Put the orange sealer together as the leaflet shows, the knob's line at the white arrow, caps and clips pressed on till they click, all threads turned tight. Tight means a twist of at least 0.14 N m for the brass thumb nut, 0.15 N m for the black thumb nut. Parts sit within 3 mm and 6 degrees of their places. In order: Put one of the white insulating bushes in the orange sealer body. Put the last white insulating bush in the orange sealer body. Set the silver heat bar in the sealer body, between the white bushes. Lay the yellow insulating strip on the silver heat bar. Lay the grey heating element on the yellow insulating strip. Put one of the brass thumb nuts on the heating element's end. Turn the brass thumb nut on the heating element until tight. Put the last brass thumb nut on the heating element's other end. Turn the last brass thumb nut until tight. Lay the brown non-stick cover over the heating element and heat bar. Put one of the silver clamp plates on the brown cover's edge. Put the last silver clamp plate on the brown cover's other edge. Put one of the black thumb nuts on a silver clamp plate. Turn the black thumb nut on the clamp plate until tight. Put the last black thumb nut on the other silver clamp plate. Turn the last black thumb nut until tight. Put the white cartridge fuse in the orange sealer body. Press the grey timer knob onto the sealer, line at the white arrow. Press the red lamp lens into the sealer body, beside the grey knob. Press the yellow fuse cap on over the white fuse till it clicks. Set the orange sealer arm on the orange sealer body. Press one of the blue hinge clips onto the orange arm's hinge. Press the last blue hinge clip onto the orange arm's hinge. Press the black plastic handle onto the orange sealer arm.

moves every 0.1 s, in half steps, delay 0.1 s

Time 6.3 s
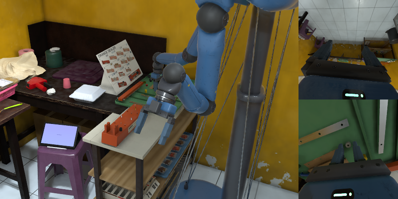C526 R518727741501600499435500424030e561641680 L501646471465583456578500438094e559650544

R500514500
hold
hold
R501498498500500500470
hold
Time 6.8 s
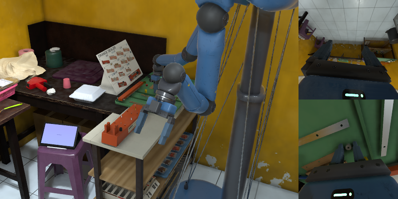C526 R518730741500600500435500424030e561640682 L501646471465583456578500438094e559650544

R500500500
hold
hold
hold
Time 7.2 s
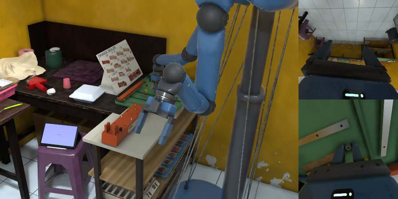C526 R518730741500600500435500424019e561640682 L501646471465583456578500438094e559650544

hold
hold
R499478497
R497456491
R486446464
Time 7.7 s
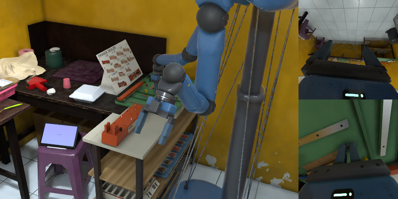C526 R517728741500600500435500424016e561640681 L501646472465583456578500438094e559650544

R475446435 L501500498
R466456416
R461466406
R460474401
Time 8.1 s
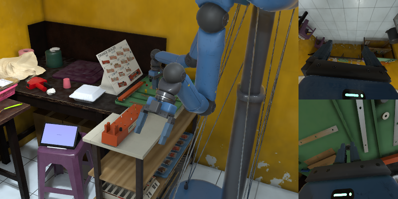C526 R512717729500600500435500424016e565645670 L501646471465582456578500438094e559650544

R460478401
R460480401
R460482401
R459486399
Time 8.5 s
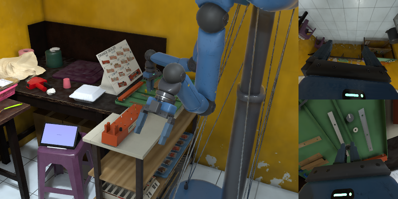C526 R504711707501600500435501424016e568648660 L501646471465583456578500438094e559650544

R459486399
R459488399497498501500
R459488399
R459490399
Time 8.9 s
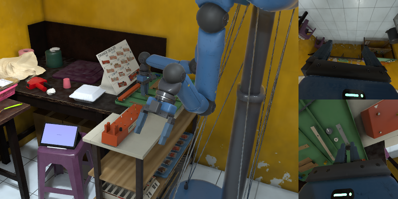C526 R494708685500600500436500423016e568648654 L501646471465583456578500438094e559650544

R458490401
R458490401
R459492399
R461494399
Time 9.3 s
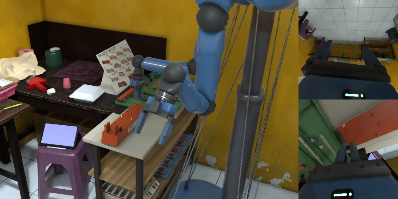C526 R485706663500600500436500423016e564648651 L501646471465582456578500438094e559650544

R458492401
R458494401
R461494399
R461496399
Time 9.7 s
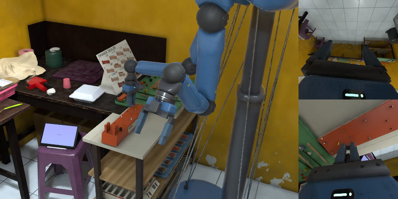C526 R476705641500600500436500423016e556645646 L501646471465583456578500438094e559650544

R458496401
R460496403
R462498404500498500500
R465500413
